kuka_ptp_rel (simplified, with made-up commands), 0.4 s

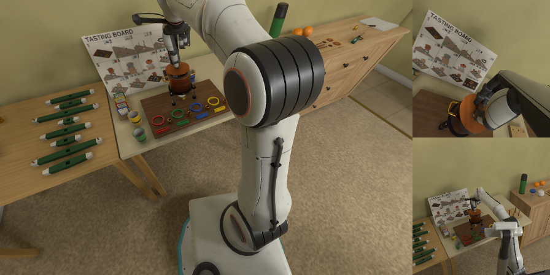R joints -15 14 81 -26 58 1, 711 164 224, 0 -1 -100, 100 4 0, 13, tips 22 45 176, 34 75 178, 9 82 178, -15 61 79, -31 60 72. Torso joints 358. Base. Camera 13 145 614, 57 -10 -82, -17 -99 0

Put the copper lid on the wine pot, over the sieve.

PTP_REL {A1 -0.41, A2 -0.85, A3 2.02, A4 -0.88, A5 -2.15, A6 2.40}
GRIP(0.3)
